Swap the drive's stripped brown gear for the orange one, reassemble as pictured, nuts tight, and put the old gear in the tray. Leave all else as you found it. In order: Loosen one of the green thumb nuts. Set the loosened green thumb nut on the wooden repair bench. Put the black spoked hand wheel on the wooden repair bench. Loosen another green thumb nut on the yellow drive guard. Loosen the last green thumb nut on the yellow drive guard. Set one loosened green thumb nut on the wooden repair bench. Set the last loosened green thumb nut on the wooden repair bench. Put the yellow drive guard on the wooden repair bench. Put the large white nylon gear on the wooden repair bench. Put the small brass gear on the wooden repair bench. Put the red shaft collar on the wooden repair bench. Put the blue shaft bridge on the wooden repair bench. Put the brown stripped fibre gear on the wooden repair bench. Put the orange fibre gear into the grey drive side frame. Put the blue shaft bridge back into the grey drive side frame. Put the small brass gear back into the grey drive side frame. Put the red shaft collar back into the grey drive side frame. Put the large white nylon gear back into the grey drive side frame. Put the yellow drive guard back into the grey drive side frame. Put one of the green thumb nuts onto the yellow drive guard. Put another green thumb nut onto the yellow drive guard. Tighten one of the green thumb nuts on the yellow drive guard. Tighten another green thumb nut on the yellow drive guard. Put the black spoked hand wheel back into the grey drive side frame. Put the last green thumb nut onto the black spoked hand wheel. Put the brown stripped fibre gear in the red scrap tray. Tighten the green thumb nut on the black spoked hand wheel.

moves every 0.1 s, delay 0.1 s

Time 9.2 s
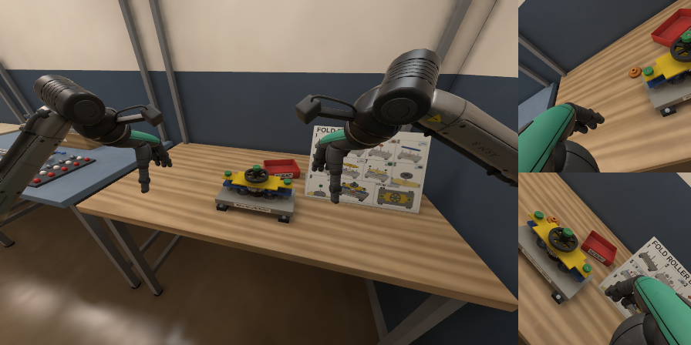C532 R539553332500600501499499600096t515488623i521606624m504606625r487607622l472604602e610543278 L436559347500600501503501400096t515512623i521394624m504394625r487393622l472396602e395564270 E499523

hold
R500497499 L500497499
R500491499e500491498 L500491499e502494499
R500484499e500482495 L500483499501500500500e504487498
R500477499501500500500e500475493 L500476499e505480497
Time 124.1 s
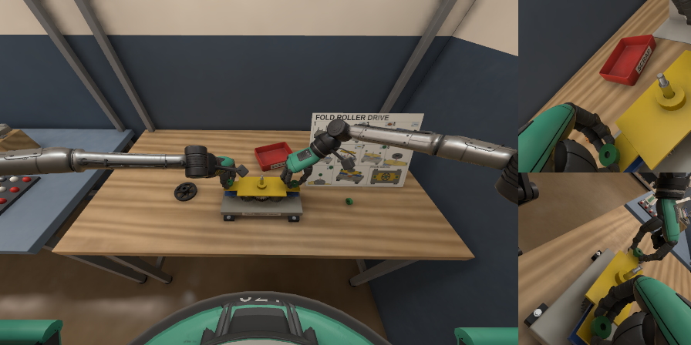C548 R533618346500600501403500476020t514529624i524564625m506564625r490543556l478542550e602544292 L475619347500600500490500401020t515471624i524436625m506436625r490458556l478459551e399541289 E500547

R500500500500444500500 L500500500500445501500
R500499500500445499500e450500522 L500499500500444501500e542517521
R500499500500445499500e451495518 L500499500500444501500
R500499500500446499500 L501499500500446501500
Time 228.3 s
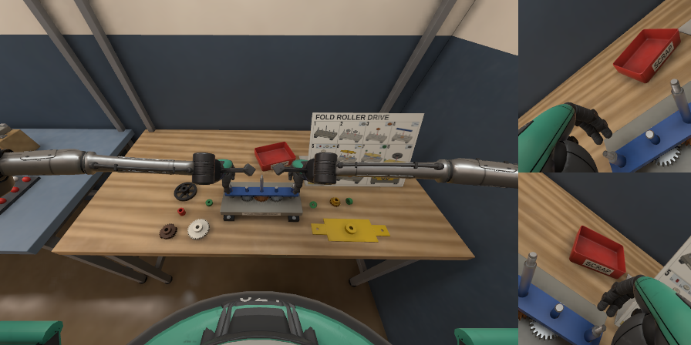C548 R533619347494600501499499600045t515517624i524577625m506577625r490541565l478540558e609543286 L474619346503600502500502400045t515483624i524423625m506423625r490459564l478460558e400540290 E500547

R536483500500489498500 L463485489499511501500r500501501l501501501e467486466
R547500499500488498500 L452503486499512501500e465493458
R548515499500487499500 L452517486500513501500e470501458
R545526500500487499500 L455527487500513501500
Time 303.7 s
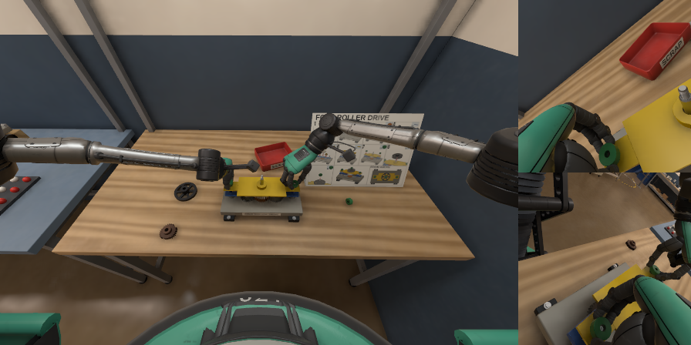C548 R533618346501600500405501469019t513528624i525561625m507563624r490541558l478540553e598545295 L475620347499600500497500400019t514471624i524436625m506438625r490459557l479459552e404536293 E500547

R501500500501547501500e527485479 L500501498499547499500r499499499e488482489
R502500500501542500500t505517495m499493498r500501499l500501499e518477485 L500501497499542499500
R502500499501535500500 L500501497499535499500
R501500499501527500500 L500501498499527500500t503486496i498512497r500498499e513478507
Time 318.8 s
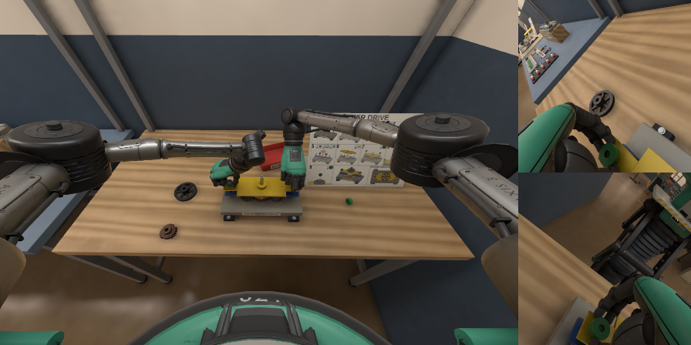C548 R533618346500600500500500400024t515525625i525564626m507564626r490540566l478539559e571546306 L474620346500600500594500466022t515473625i525435626m507437626r490460566l479461559e426548303 E500547

Rt501517496i498493497m499494496r500500497l501500497 Lt502481495i499509497m499506497r500500497l501500497
Rt501518495i498491497m499492496 Lt502479494i498511497m499508497l501499497
R500500500500507500500i498490497m500491497r500500497 L500499500500507500500r500500497
R500500500500526500500t502516496r500500497l500500498 L499500500500526500500r500500497l501500498
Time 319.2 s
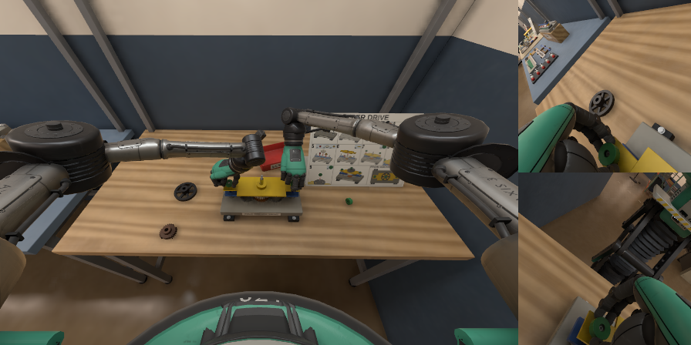C548 R533619346500600500500500400021t514528624i524563625m506563625r490540563l479539557e570546305 L475620346500600500594500466020t515471625i524436626m506437625r490460564l479461557e426548303 E500547

R500500499500545500500l501500498e533502491 L499500501500545500500l500500498e471483492
R500500500500553500500r500500497l501501498 L499500500500553500500r500500497l500500498
R500500500500555500500r500500497l500501498 L499500500500555500500e460480483
R501501500500555500500e551498476 L499500500500555500500r500500497l500499498
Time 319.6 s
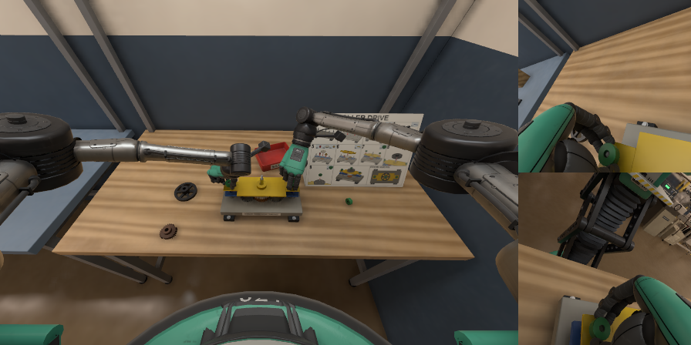C548 R533619346500600500449500414020t514527624i524563625m506563625r490540560l479540555e582547303 L475620347500600500563500422019t515471625i524436626m506437625r490460561l479460555e415543300 E500547

R501501500501556500500r500501498l500500498 L500500500500555500500
R501501500501556500500e546493470 L500500500499555499500
R501501499501553501500t503517495r499501498l500501498 L500500499499553499500t501480494r500499498l500499498
R501501499501547501500e529485478 L500501499500548499500e486482487
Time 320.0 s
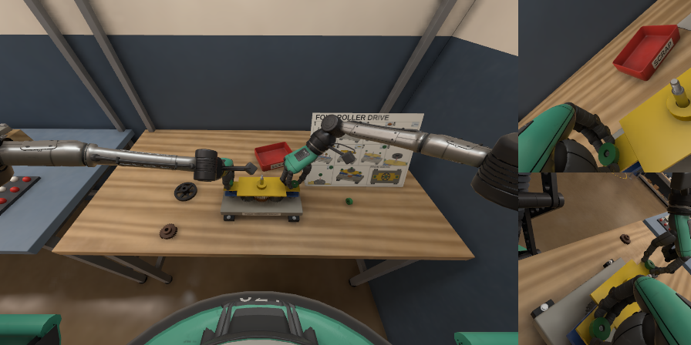C548 R533618347501600500403501476020t514527624i524563625m506563625r491541558l479540552e602546292 L475620347499600499489499401019t515471625i524435626m506437625r490460558l479459553e401536291 E500547

R502501499501542500500e519479485 L500501498500543499500
R502501499500537500500r500502499 L500501498499537499500t501482494r499499499
R501500499500530501500e506481495 L499501499499529500500e511479505
R501501499501524500500 L499501500500523500500i499512496m500510496r499498499e503497503
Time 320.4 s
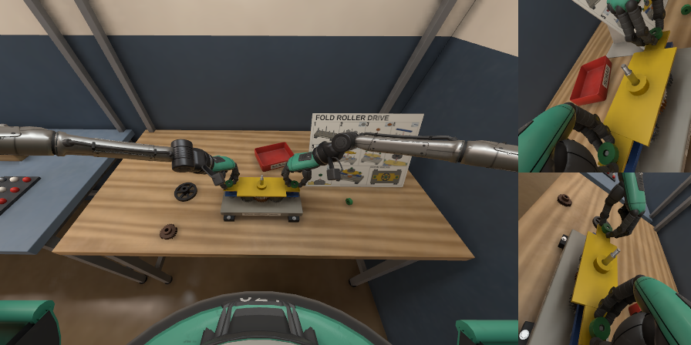C548 R533619346501600500407501537020t515528624i524563625m506563625r490541556l478541551e610539285 L475620346500600500433500426019t514470624i524435626m505436626r490459556l478459551e399527289 E500547

R501501498501521500500e498483502 L500501499500521500500
R501500498500521499500 L500501499499522500500e493526496
R500501498499523499500 L501500499499524500500e491537494
R500501498500529499500 L500500498499530499500e495541495
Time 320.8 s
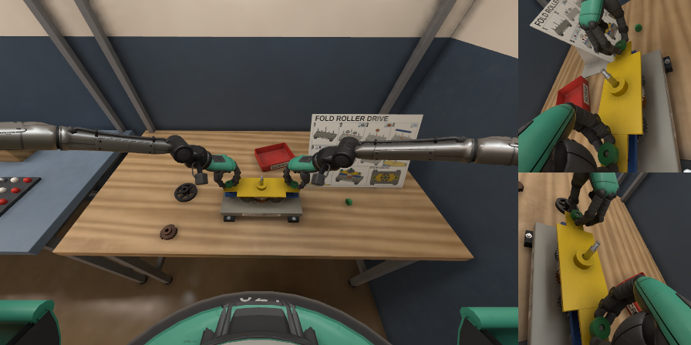C548 R533619347500600500425500566020t515528624i524563626m506563626r490543556l478541551e610533285 L475621347499600500413500452019t514470624i525436625m505437625r490457556l478459551e399530289 E500547

R500501498500534500500 L500500498499535499500
R500500498500540500500 L500500498499539499500
R500500498501547499500e487515512 L500500498500546500500
R499500499501552499500 L500500498500552500500
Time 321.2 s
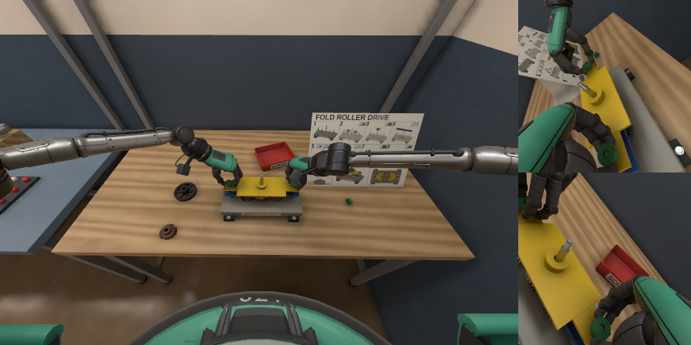C548 R533619346499600499463501593020t514528624i524563625m506563626r490543556l478541551e611537285 L474620347500600500400500497019t513470624i525436625m505437625r490457556l478459551e400543289 E500547

R499500499500555499500e468514526 L500500498500555500500
R499500499500555499500 L500500498499555500500t504481494
R499500499500555498500e459515526 L500500499499555500500e554501523
R499500499500555498500 L500500499500555501500
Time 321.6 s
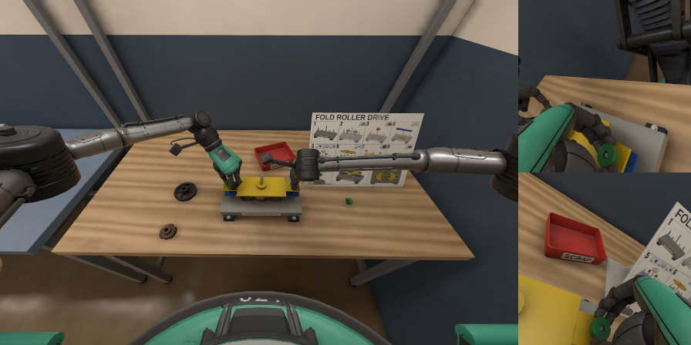C548 R533619346499600500538501592020t514528624i524563625m506563625r490543556l478541551e600543294 L474620346501600500426500567019t512471624i525437625m505437625r490457556l478459551e417548299 E500547

R499499499500555498500e458518518 L500499499501555501500e550494514
R498499498500547499500 L499499499500547501500
R498499498499527499500 L499499499500527501500t504479494i498508497m501506497
hold
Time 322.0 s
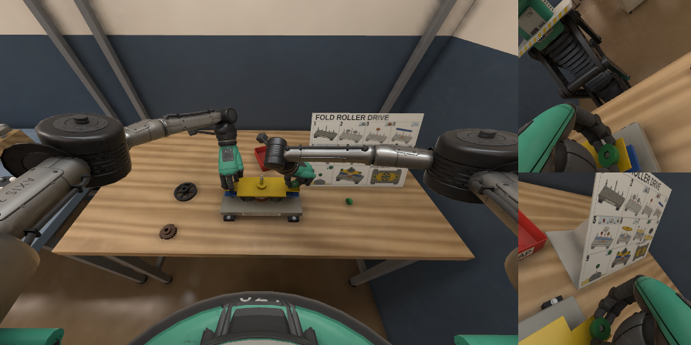C548 R533619346500600501591500541020t514528624i524563625m506563625r490543556l478541551e584550300 L475620346501600500492500600019t514472625i525437625m505438625r490457556l478459551e436547305 E500547

hold
hold
R498500499500499500500t502510498i499495499m500495498 Lt501487497i499505499m500504499
R498499499500497500500t500502500i500499500m500499500 L499498499500498501500t500498500i500501500m500501500
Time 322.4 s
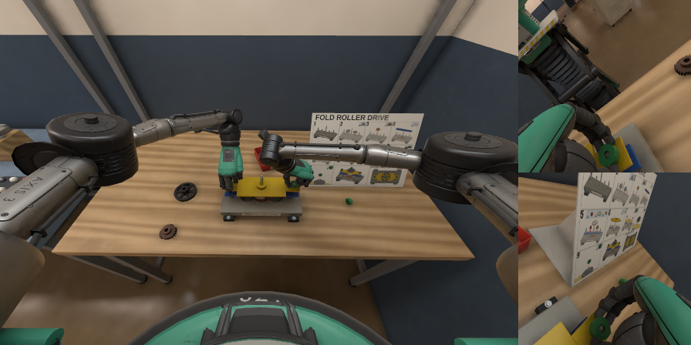C548 R533619346500600500594500534020t514528624i524563625m506563625r490543556l478541551e582551301 L475620346501600500500500600020t515472625i524437625m506438625r490457556l478459551e438547305 E500547

R499496499500495500500t500499500i500501500m500501500 L499496499500495501500t500501500i500499500m500499500
R499494499500493500500t500498500i500501500m500501500 L499493500501493501500t500501500i500498500m500498500
R499492499500488500500t500498499i500501499m500502499 L499491500501488501500t500501500i500497500m500497500
R499492499499481500500t500497500i500502500m500502500e514488497 L499492500501481501500i500497500m500497500
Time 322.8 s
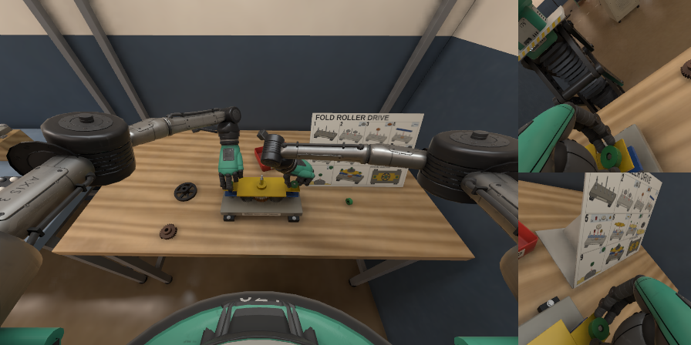C548 R533618346500600500591500542024t514526624i524565626m506566626r490543556l478541551e584551301 L475619346500600500493500600024t514475625i524436625m507436625r490457556l478459551e437546305 E500547

R500494500499466500500t500495500i500507499m500507499r500499502l500499501e524484492 L499496500501466500500t501505499i500494500m500493500r500502502l500501502e471497495
R501498500500452500500t501497501r500499504l500499503e535483485 L499498500500452500500t501504499r500501504l500501503e457497489
R501500499500445501500i500505500m500505500r500497505l501497504 L499499500500444500500t501503499i499496500m500495500r501503505l501503504
R500500498499443501500m500501500r500499506l501499505e542485474 L500500500500443500500r500501506l501501505e447497477
